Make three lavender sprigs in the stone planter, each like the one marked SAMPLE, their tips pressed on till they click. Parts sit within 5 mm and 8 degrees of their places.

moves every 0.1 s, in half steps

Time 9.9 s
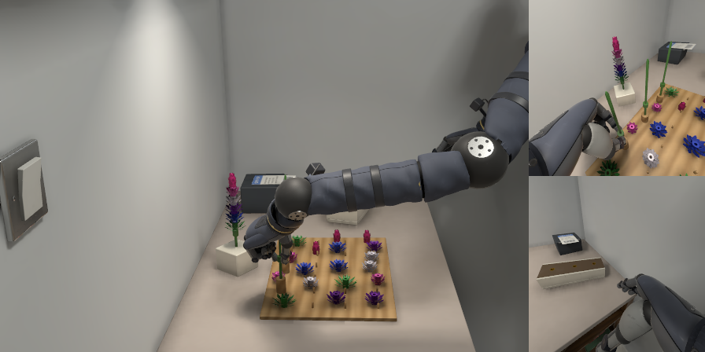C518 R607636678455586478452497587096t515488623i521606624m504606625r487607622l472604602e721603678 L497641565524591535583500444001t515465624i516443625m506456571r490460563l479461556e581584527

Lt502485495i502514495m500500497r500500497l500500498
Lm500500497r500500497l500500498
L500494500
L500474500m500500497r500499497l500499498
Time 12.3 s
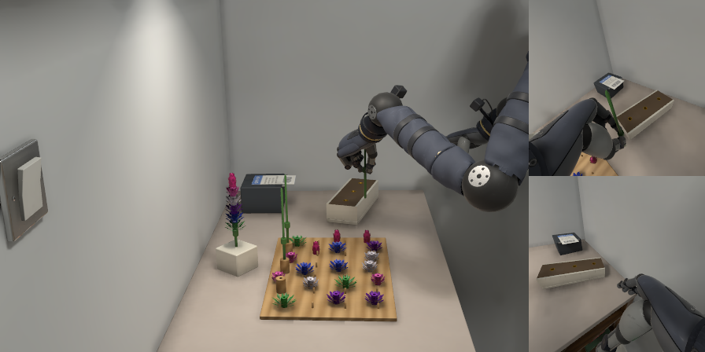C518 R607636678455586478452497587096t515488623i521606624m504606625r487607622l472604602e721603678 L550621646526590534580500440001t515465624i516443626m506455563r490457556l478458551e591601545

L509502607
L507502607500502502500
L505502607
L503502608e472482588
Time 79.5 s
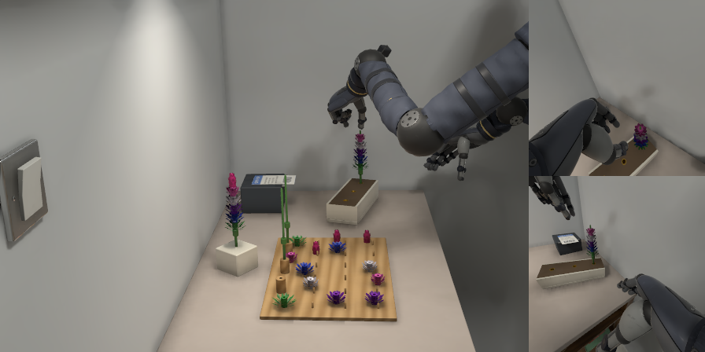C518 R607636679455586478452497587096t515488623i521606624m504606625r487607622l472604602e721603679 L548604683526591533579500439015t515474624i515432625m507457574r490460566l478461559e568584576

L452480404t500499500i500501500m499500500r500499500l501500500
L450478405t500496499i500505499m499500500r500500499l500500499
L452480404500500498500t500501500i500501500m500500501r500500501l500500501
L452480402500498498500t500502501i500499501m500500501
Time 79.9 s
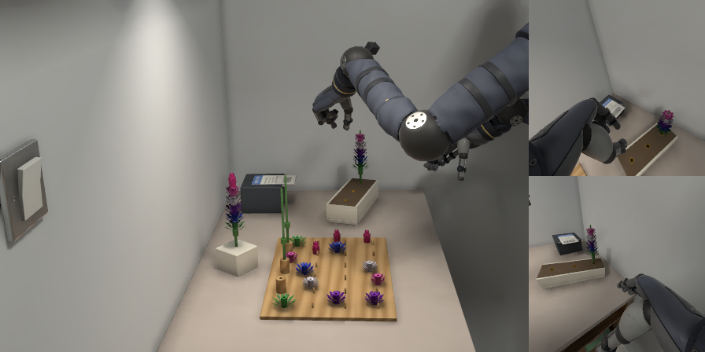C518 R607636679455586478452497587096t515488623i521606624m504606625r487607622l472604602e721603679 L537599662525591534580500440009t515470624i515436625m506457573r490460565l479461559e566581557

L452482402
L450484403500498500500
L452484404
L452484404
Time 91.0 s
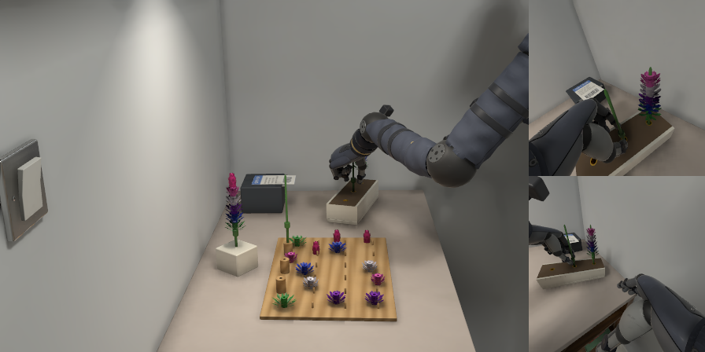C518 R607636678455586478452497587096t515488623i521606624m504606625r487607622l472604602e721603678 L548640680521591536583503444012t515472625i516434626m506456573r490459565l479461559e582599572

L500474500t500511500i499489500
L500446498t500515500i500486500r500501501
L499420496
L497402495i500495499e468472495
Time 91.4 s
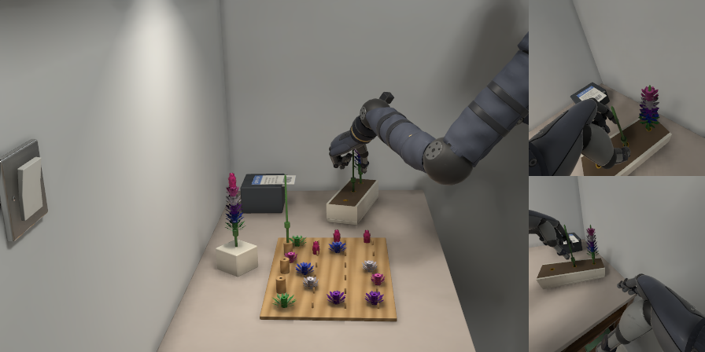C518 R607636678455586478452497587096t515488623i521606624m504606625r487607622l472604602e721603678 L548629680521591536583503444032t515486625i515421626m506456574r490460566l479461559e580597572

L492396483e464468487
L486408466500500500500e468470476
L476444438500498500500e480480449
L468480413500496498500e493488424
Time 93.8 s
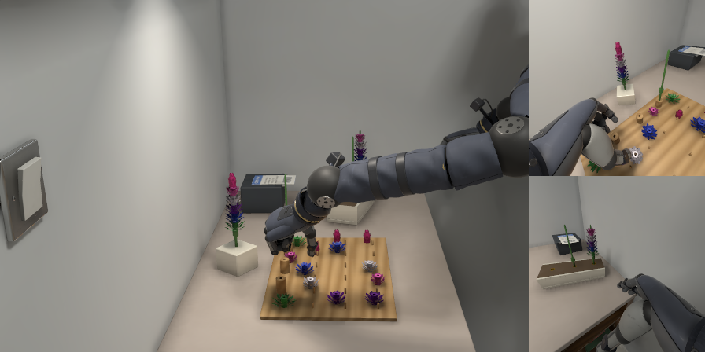C518 R607636678455586478452497587096t515488623i521606624m504606625r487607622l472604602e721603678 L503638563517590539592500460035t515487625i515420625m506456574r490460566l479461559e590574510

L470540419500496500500
L475544436498496500500
L486540464
L495532487
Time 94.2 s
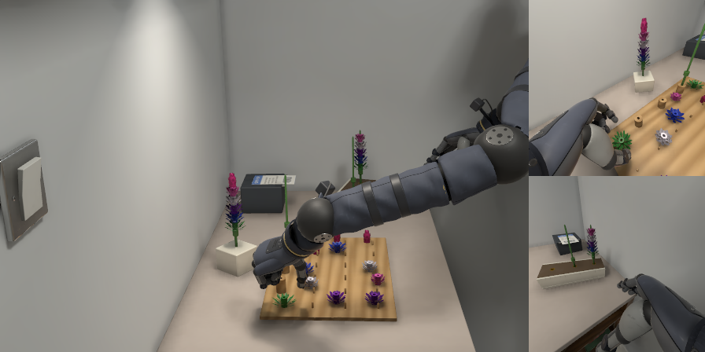C518 R607636678455586478452497587096t515488623i521606624m504606625r487607622l472604602e721603678 L498647549516590540593500462035t515487625i515420625m506456574r490460566l479461559e587579516

L502518498
hold
hold
hold
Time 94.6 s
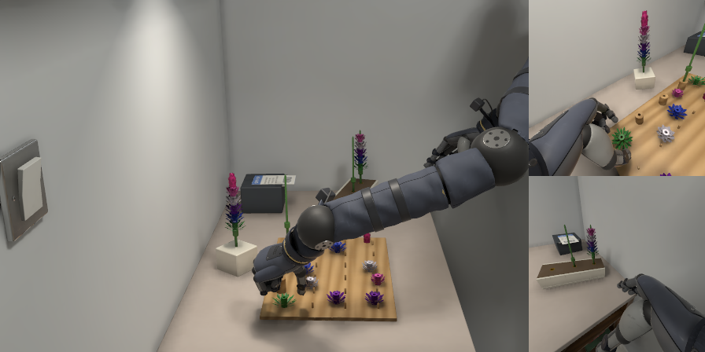C518 R607636678455586478452497587096t515488623i521606624m504606625r487607622l472604602e721603678 L498649549516591539593500462035t515487625i515420625m506456574r490460566l479461559e586580518

L498516502
L498532502
L498532502
L498522502
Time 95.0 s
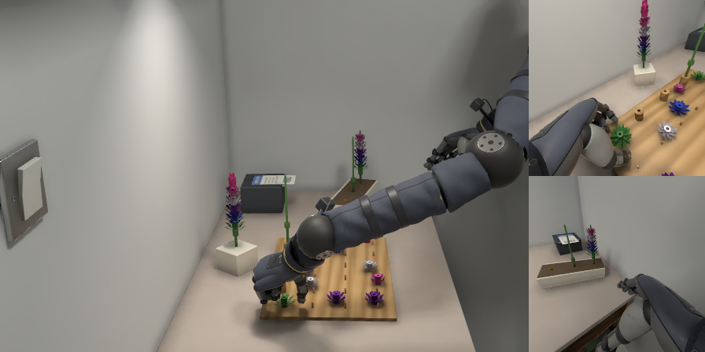C518 R607636678455586478452497587096t515488623i521606624m504606625r487607622l472604602e721603678 L498654549516591539593500462035t515487625i515420625m506456574r490460566l479461559e585582521

L500510500
hold
hold
L500500500t500494500i500504500
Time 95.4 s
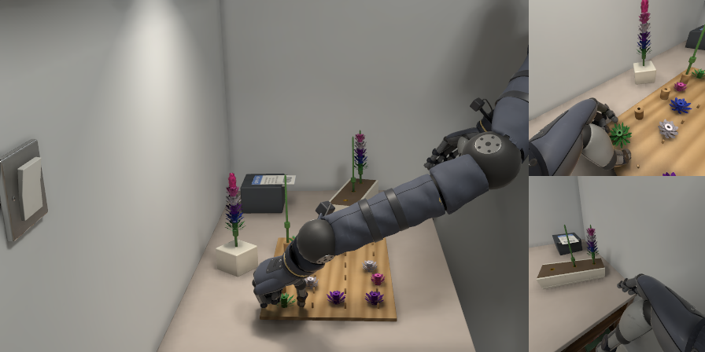C518 R607636678455586478452497587096t515488623i521606624m504606625r487607622l472604602e721603678 L498656549516591539593500462034t515487625i515420625m506456574r490460566l479461559e584583522

Lt500493500i500505500
Li500505500
Lt500495500i500504500
Lt500499500i500502500
Lt500495499i500506499m500500499r500500499l500500499
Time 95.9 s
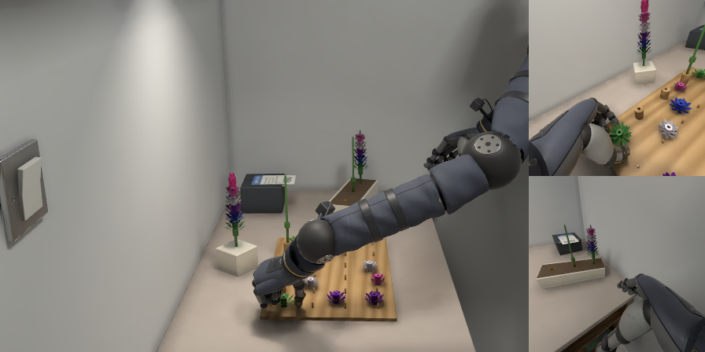C518 R607636678455586478452497587096t515488623i521606624m504606625r487607622l472604602e721603678 L498656549516591539593500462027t515482625i515424625m506456574r490460566l479461559e584583522

Lt500490498i501510499m500500497r500500497l500500497
Lt500489498i501511499
Lt501488498i502512498m500500497r500500497l501499497
Lm500500497r500500497
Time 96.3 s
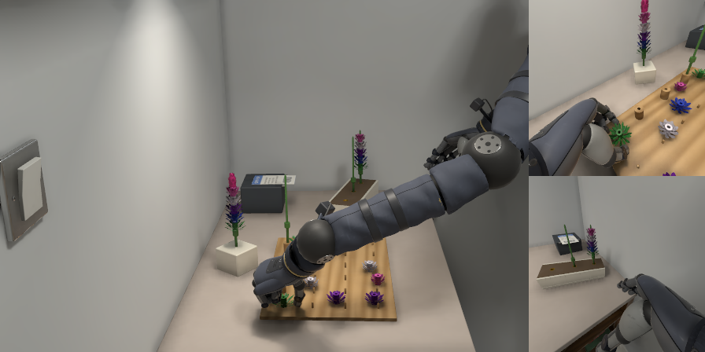C518 R607636678455586478452497587096t515488623i521606624m504606625r487607622l472604602e721603678 L498656549516591539593500462025t515480624i516425625m506456570r490460562l479460556e584583522

Li501512498m500500497l501499498
Lt501488498m500500497r500500497l500500498
hold
L500496500m500500497r500499497l500500498
L500476500
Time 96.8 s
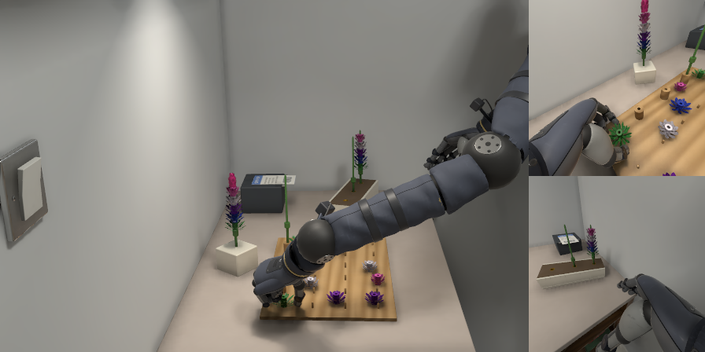C518 R607636678455586478452497587096t515488623i521606624m504606625r487607622l472604602e721603678 L498656549516591539593500462025t515480624i515425625m506456566r490460559l479460553e585583522

L501450504m500500497r500499498l500499498
L508428519e517464449
L515418542502502500500e519456447
L527428566502504500500t502488498m500499499r500499499
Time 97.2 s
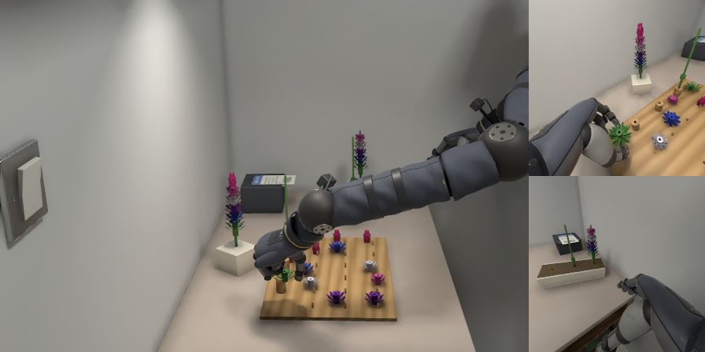C518 R607636678455586478452497587096t515488623i521606624m504606625r487607622l472604602e721603678 L499641554516591539593500462025t515480624i515425625m506456563r490459557l478459551e588576512

L533444583500504500500
L534452589500504500500
L533452591502504500500t501488498r500498499
L533452591502504500500
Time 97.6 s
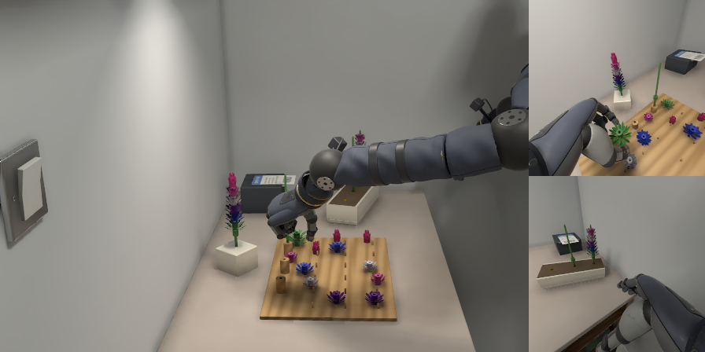C518 R607636678455586478452497587096t515488623i521606624m504606625r487607622l472604602e721603678 L507630573517591538591500459025t516480624i515425625m506455563r490458556l478459551e589570508

L534452589500504500500
L534454591500504498500
L533456593502504498500
L533460593502506500500
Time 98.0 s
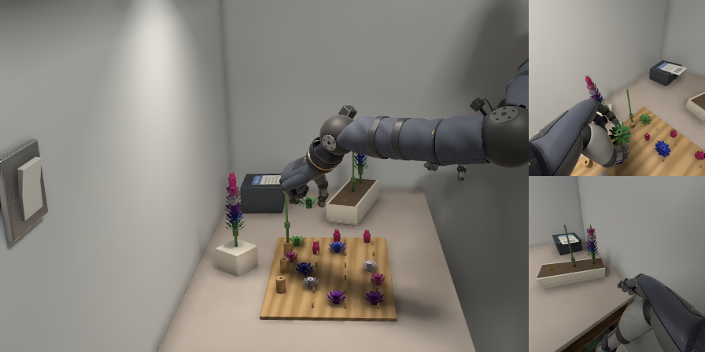C518 R607636678455586478452497587096t515488623i521606624m504606625r487607622l472604602e721603678 L513621590518591538590500457025t515480624i515425625m506455563r490457556l478459551e586570510

L535462593
L535464595500504500500
L535468595500504500500
L536472597502504500500e469522552
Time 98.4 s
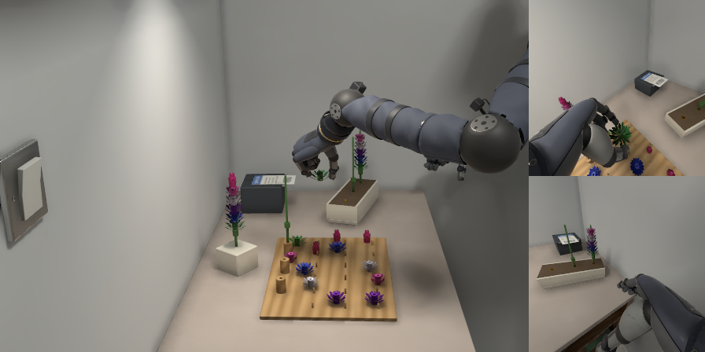C518 R607636678455586478452497587096t515488623i521606624m504606625r487607622l472604602e721603678 L522612613519591537589500454025t515480624i515425625m506455563r490457556l478459551e581575518

L536474597502506500500
L538478596500506500500
L536480598500504500500
L537484600500504500500
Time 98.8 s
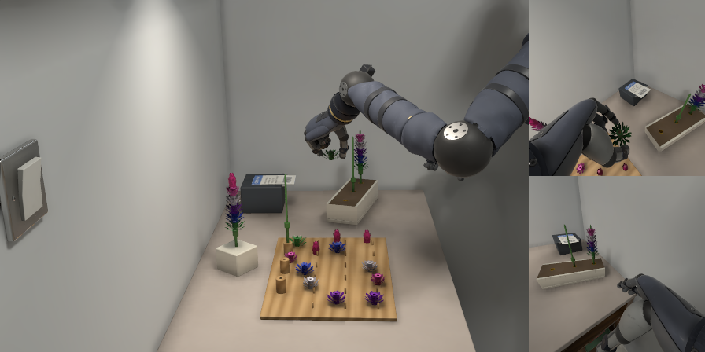C518 R607636678455586478452497587096t515488623i521606624m504606625r487607622l472604602e721603678 L529608632521591537587500451025t515480624i515425625m506455563r490457556l478459551e575581533

L539488600500506500500
L538492598
L536492598500504500500
L536494598500504500500
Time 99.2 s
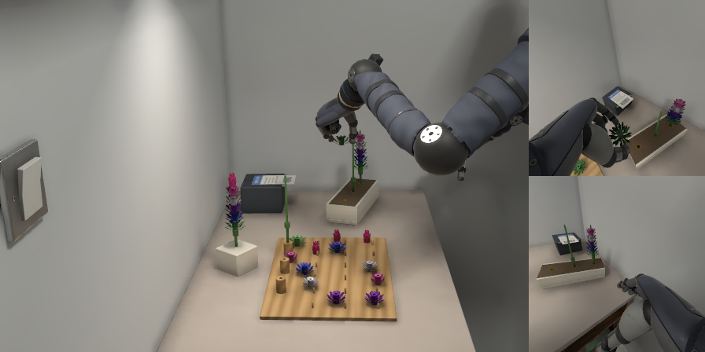C518 R607636678455586478452497587096t515488623i521606624m504606625r487607622l472604602e721603678 L539605657522591536585500447025t515480624i515425625m506455563r490457556l478459551e570585552

L538494598500504502500
L534494591500504502500e492498582
L530494579500504500500
L520500555
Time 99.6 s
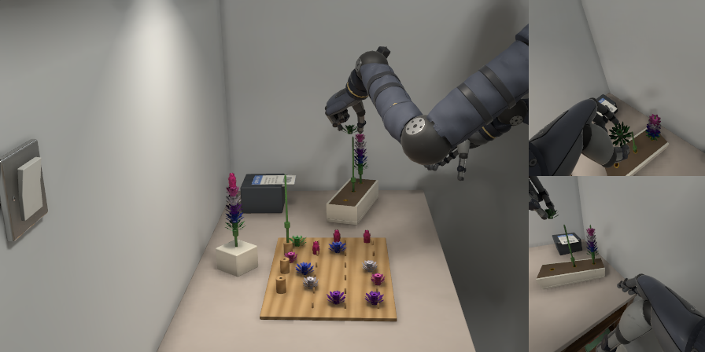C518 R607636679455586478452497587096t515488623i521606624m504606625r487607622l472604602e721603678 L546604677523591535583500445025t515480624i515425625m506455563r490457556l478459551e569585570

L513508530500502500500
L505506511
hold
L500500500
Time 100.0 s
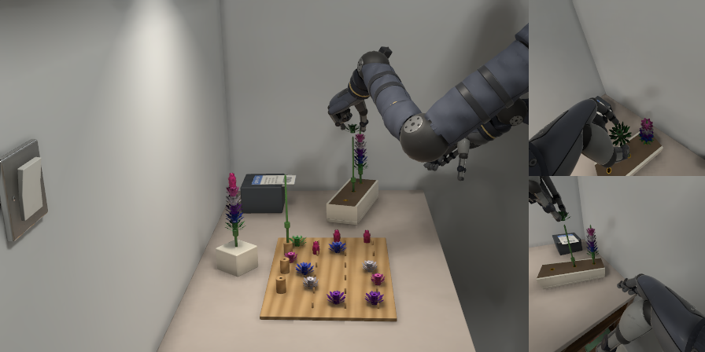C518 R607636678455586478452497587096t515488623i521606624m504606625r487607622l472604602e721603678 L548605681524591535583500444025t515480624i515425625m506455563r490457556l478459551e569586574

hold
hold
L500506500
L500514500
L502520500
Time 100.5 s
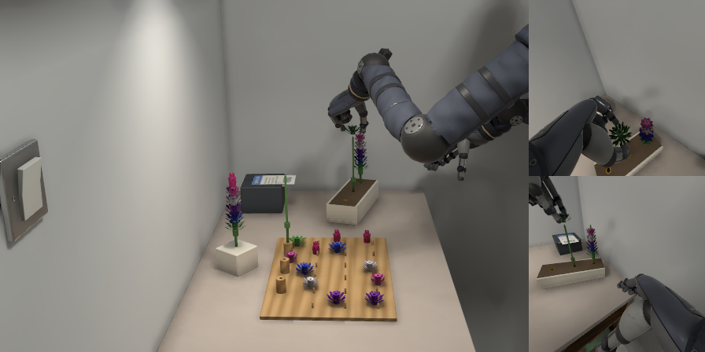C518 R607636678455586478452497587096t515488623i521606624m504606625r487607622l472604602e721603678 L548606681524591535583500444025t515480624i515425625m506455563r490457556l478459551e570586573

L502522502
L500524500
L500526500
L500536500
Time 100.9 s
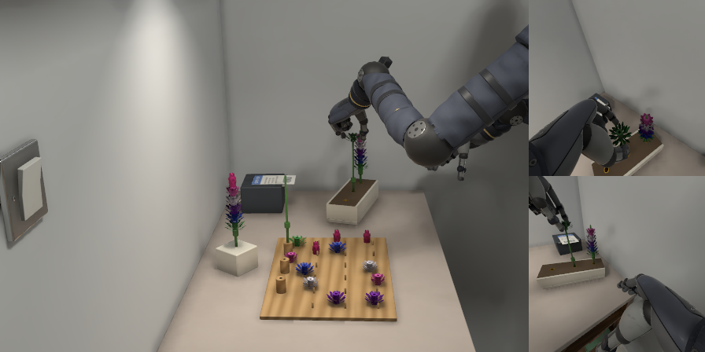C518 R607636679455586478452497587096t515488623i521606624m504606625r487607622l472604602e721603678 L548612681524591535583500444025t515480624i515425625m506455563r490457556l478459551e572588573

L500548500t499488498
L500556500
L500560500
L502562502
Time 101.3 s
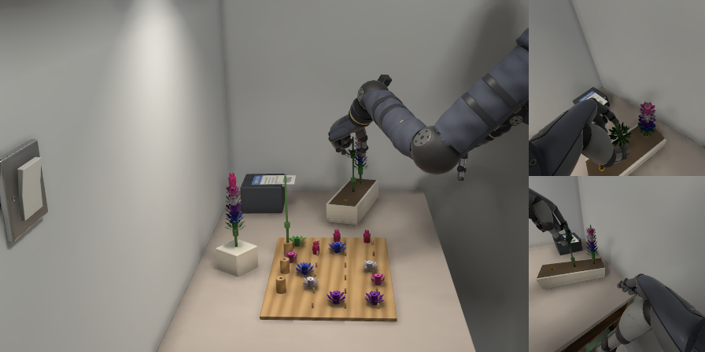C518 R607636678455586478452497587096t515488623i521606624m504606625r487607622l472604602e721603678 L548624681524591535583500444025t514480624i515425625m506455563r490457556l478459551e575592572

L502556502t502488498
L502548500
L500538500t502491499i501509499e506506499
L500522500t500497500i500503500
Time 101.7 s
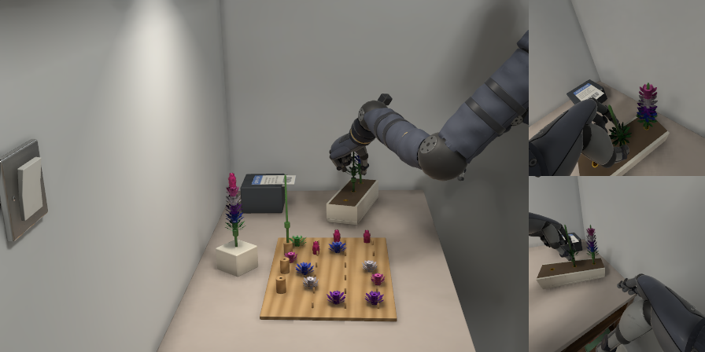C518 R607636678455586478452497587096t515488623i521606624m504606625r487607622l472604602e721603678 L548634681524591535583500444025t515480624i515425625m506455563r490457556l478459551e578595572

Lt499501500i500499500
Lt499502500i500498500
Lt499503500i500497500
L500500500t500503500i500497500
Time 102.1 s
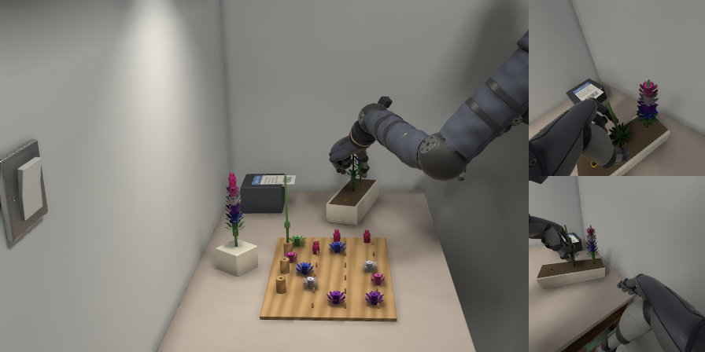C518 R607636678455586478452497587096t515488623i521606624m504606625r487607622l472604602e721603678 L548635681524591535583500444029t514483625i515423626m506455563r490457556l478459551e578595572

Lt500503500i500498500m500501502r500501502l500501501
Lt501502500m500501506r500502504l500501503
Lr500504505
Lm500500506r500502506l501501505
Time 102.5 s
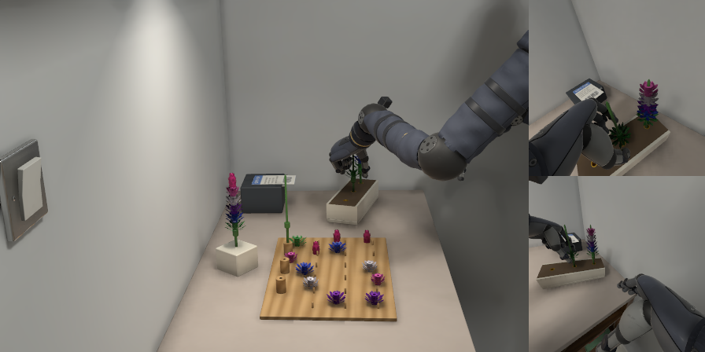C518 R607636678455586478452497587096t515488623i521606624m504606625r487607622l472604602e721603678 L548635681524591535583500444032t514486625i515421626m506456568r490460560l478460554e578595572

Lm500500506
Lr500499503l500500503
Lr500500502l500500502
L500496500r500500502l500500502
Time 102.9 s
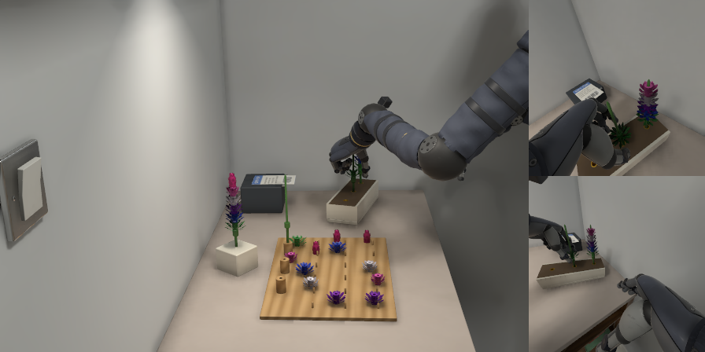C518 R607636678455586478452497587096t515488623i521606624m504606625r487607622l472604602e721603678 L548635681524591535583500444032t514486625i515421626m506456574r490460565l478460558e578595572

L500474500
L498448498
L497420497
L496404493500498500500t500499500i500501500
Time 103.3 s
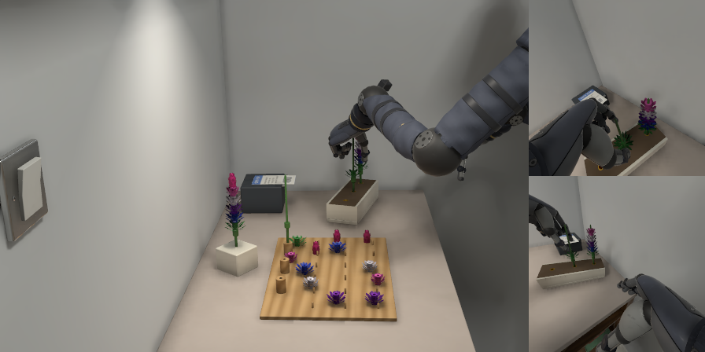C518 R607636678455586478452497587096t515488623i521606624m504606625r487607622l472604602e721603678 L548622681523591535583500444032t514486625i515421626m506456574r490460566l478460559e575593572

L490408474500494500500t501494499i501506499m500500499
L483430451500488500500t500499500i500501500m500500501
L473470426500480500500e493492440
L465508407500474500500t500502500
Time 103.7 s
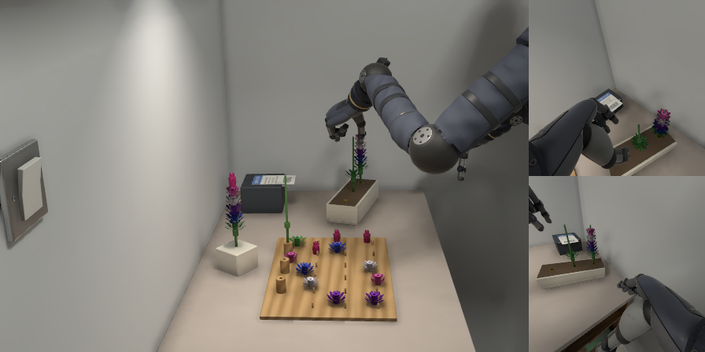C518 R607636679455586478452497587096t515488623i521606624m504606625r487607622l472604602e721603679 L543610668518591538589501455030t515484624i515422626m506456574r490460566l478460559e572589564

L464526402500472498500
L466530403500472498500
L466532403500472500500
L464532403500472500500
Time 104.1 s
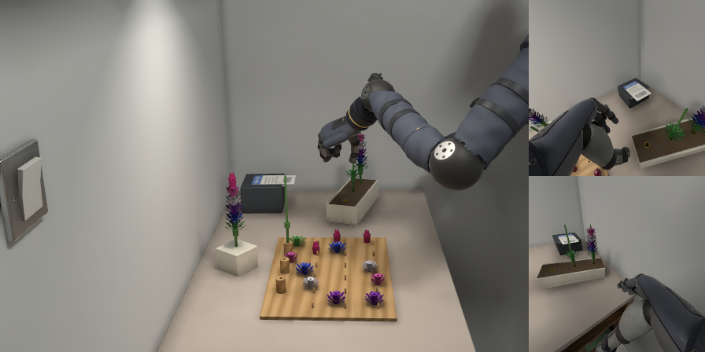C518 R607636679455586478452497587096t515488623i521606624m504606625r487607622l472604602e721603679 L535617647510590541597500475030t515484624i515422626m506456575r490460566l478460559e577592547

L464532403500472500500e528496432
L467534405500472500500e528492434
L467536405498472500500e530492440
L465538407498472500500e531492446
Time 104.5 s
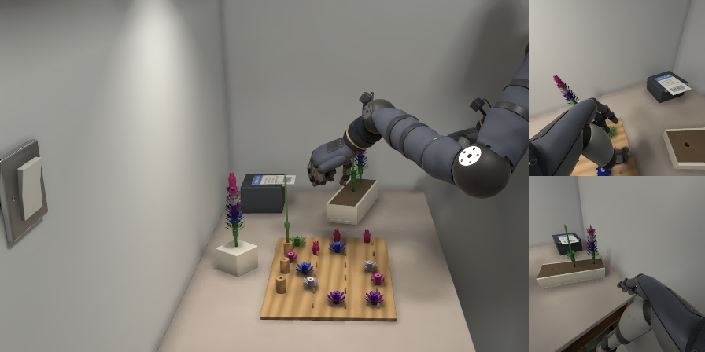C518 R607636678455586478452497587096t515488623i521606624m504606625r487607622l472604602e721603679 L527625626501591542600500496030t515484624i515422626m506456575r490460566l478460559e584590532

L465538407500472500500
L467540407500474500500
L467542407500474500500
L465542407500472500500
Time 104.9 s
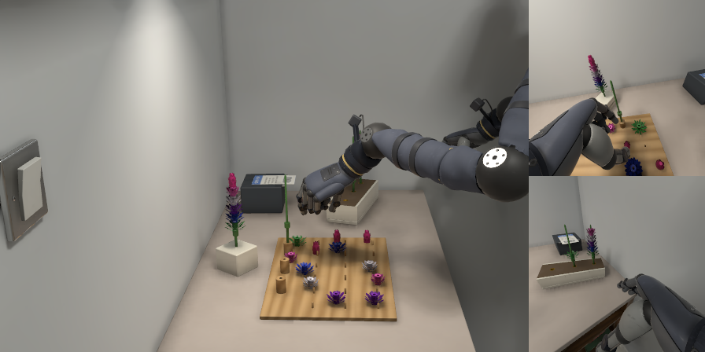C518 R607636678455586478452497587096t515488623i521606624m504606625r487607622l472604602e721603679 L519634605493590542599500517030t515484624i515422626m506456575r490460566l478460559e591589522

L466542409500472500500e522492470
L468542413500474500500e519492475
L472546422498476500500e517500486
L478550437498482500500
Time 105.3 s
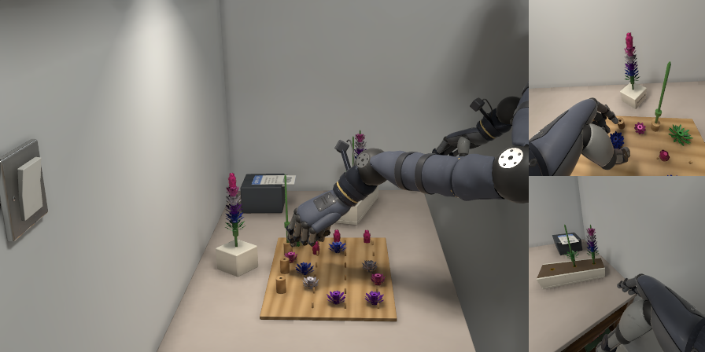C518 R607636678455586478452497587096t515488623i521606624m504606625r487607622l472604602e721603678 L512642589486591540594500533030t515484624i515422626m506456575r490460566l478460559e596587517

L486544466500490500500
L496532491
L500516500
hold
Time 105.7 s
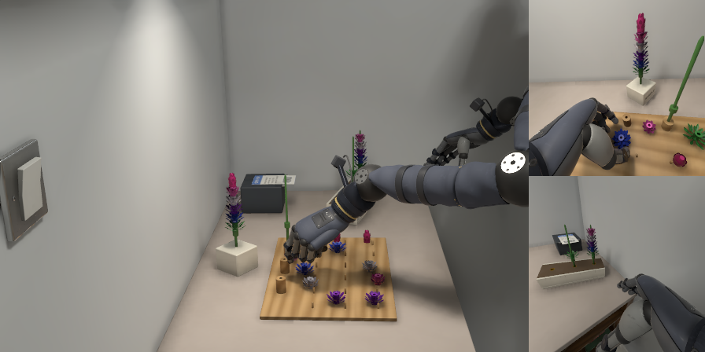C518 R607636678455586478452497587096t515488623i521606624m504606625r487607622l472604602e721603678 L510649584484590540593500537030t515484624i515422626m506456575r490460566l478460559e597589518

hold
L500518500
L500532498
L500532500
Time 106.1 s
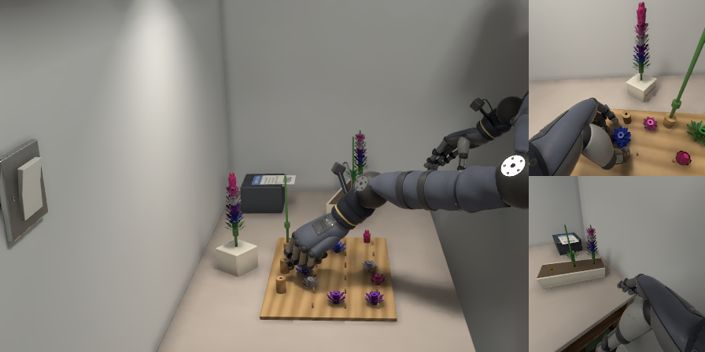C518 R607636678455586478452497587096t515488623i521606624m504606625r487607622l472604602e721603678 L510654584484591540593500537030t515484624i515422626m506456575r490460566l478460559e598591519

L500522500
L502512500
hold
hold
Lt500496500i500505500
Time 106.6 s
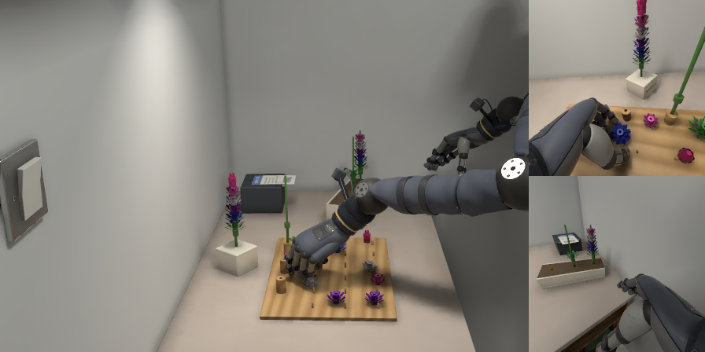C518 R607636678455586478452497587096t515488623i521606624m504606625r487607622l472604602e721603678 L511656584484591540593500537030t515484624i515422626m506456575r490460566l478460559e598592520

Lt500495500
Lt500495500i500506500
Lt500496500i500506500
Lt500499500i500503499
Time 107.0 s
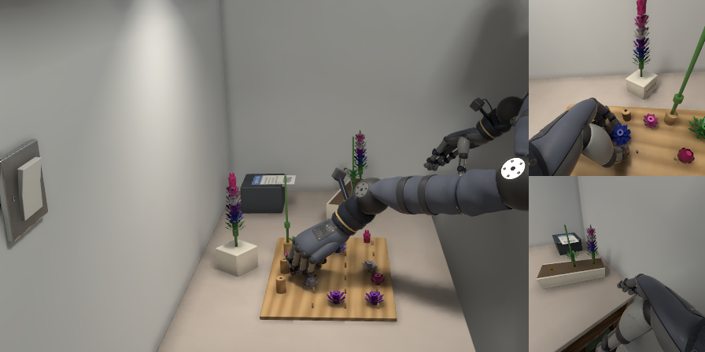C518 R607636678455586478452497587096t515488623i521606624m504606625r487607622l472604602e721603678 L511656584484591540593500537024t515480624i515427626m506456575r490460566l478460559e598592520

Lt501495499i501506498m500500498r500500499l501500499
Lt501490498i501510498m500500497r500500497l501500497
Lt501488498i501510498m500500497
Li501511498m500500497r500500497l500500498
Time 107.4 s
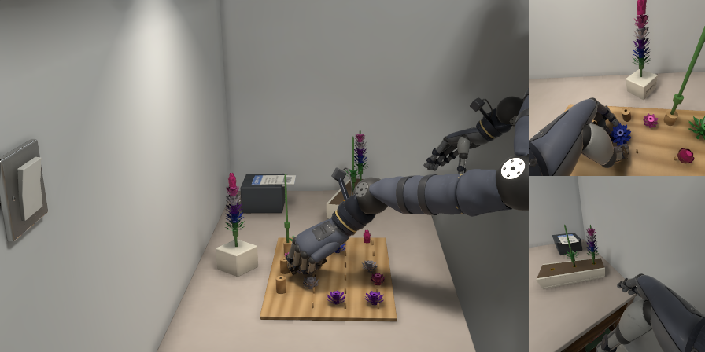C518 R607636678455586478452497587096t515488623i521606624m504606625r487607622l472604602e721603678 L511656584484591540593500537022t515480624i515429625m506456572r490460563l479460557e598592520

Lt500488498m500500497r500500497l500500498
Lm500500497l500500498
Lm500500497r500500497l501499498
hold
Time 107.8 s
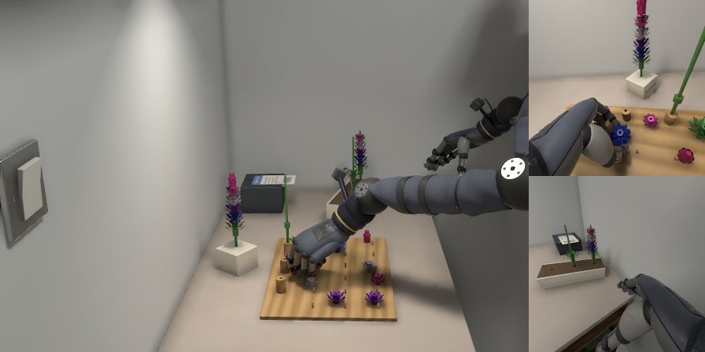C518 R607636678455586478452497587096t515488623i521606624m504606625r487607622l472604602e721603678 L511656584484591540593500537022t515479624i515429625m506456568r491460559l479460554e598592520

L500496500m500500497r500499497l500499498
L500474500
L501448504m500500497r499499498l500500498
L506426519500504500500e484472481
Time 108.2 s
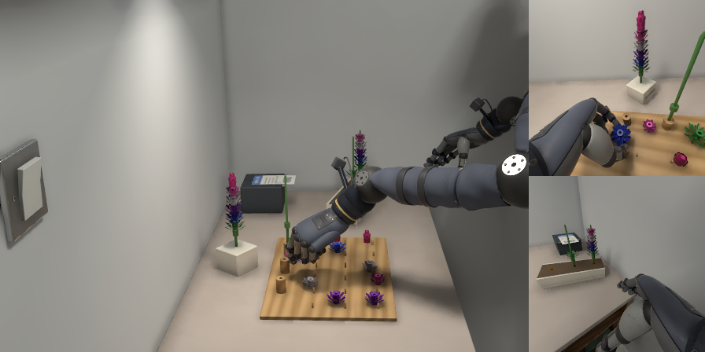C518 R607636678455586478452497587096t515488623i521606624m504606625r487607622l472604602e721603678 L511648585484590540593500537022t515479624i515429625m507456564r490459557l479459552e598590518

L513416540500512500500m500499498r499499499l500499499
L521422559500518500500
L527432576500522500500
L531440583500524500500r500498499
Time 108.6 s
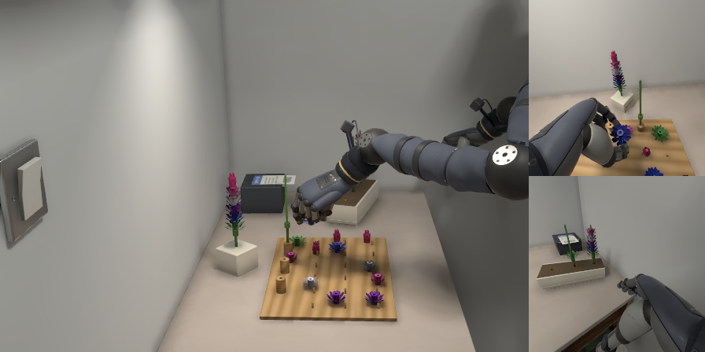C518 R607636678455586478452497587096t515488623i521606624m504606625r487607622l472604602e721603678 L516632599490590541597500524022t515479624i515429625m506455563r490458556l478458551e593587518

L531442585500526498500
L531442585500524500500e464498531
L531444585500524500500
L532448587500524500500
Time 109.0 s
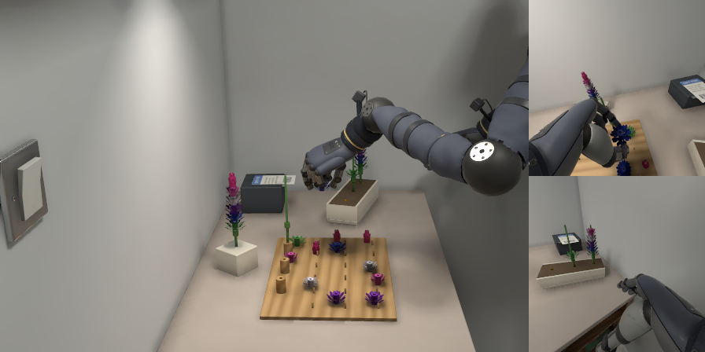C518 R607636678455586478452497587096t515488623i521606624m504606625r487607622l472604602e721603678 L523619617497591542600500505023t515479624i515429625m506455563r490457556l478458551e586587525

L532452589500524500500
L533456593502524498500
L533460595502526498500
L533466595500530500500
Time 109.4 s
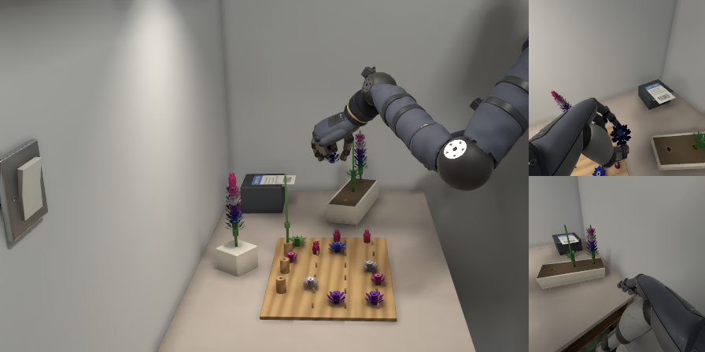C518 R607636678455586478452497587096t515488623i521606624m504606625r487607622l472604602e721603678 L531610638506591542599500486023t515479624i515429625m506455563r490457556l478458551e579589538

L534472597500530500500e468496567
L534480599500530500500e470494570
L534486599502532500500e475496573
L537488600502530500500e480496576
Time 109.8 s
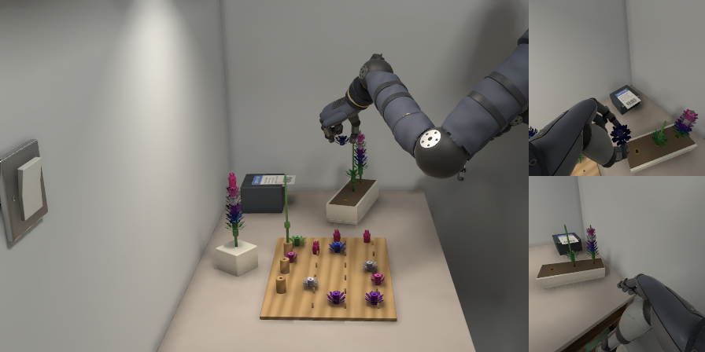C518 R607636678455586478452497587096t515488623i521606624m504606625r487607622l472604602e721603678 L539606660516591539593500463023t515479624i515429625m506455563r490457556l478458551e572588554

L536488598500528500500
L533492593500526500500
L530494581502522500500
L520500555502516502500
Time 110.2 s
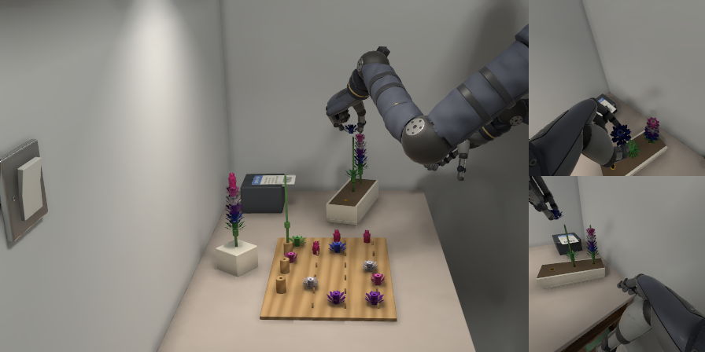C518 R607636679455586478452497587096t515488623i521606624m504606625r487607622l472604602e721603678 L547604679523590536584500446023t515479624i515429625m506455563r490457556l478458551e570586571

L510506528500510502500
L504506509
hold
hold
hold
